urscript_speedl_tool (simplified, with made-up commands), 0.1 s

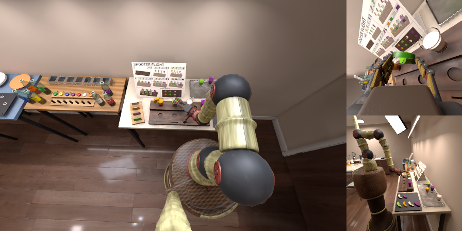R 47 883 532, -48 52 71, 64 76 -12, 69. Camera 1021, 0 90 44, 100 0 0

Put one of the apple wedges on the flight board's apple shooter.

speedl(in_tool([-0.021, 0.009, 0.005, -0.06, 0.01, -0.06]), a=5)
rq_move(124)
